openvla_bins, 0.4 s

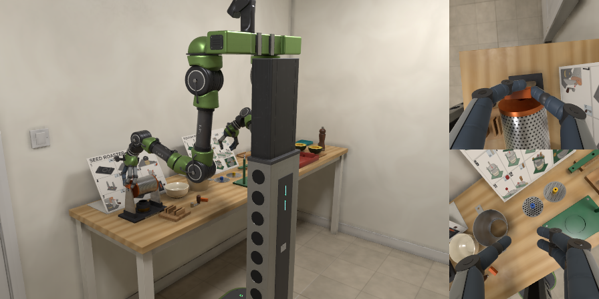R 13 -13 2152, -24 80 55, 92 1 38, 41, tips 0 -30 145, 12 29 147, -12 29 147. L -467 163 1738, -16 99 -2, -66 -9 75, 21, tips 0 18 143, 12 -5 141, -12 -36 148. Base. Camera 1560, 0 -97 -24

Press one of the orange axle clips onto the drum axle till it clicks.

128 128 128 128 128 128 85 128 128 128 128 128 128 128 128 128 128 134 130 128 128 128 16 128 130 128 128 128 128 128 126 129 128 128 128
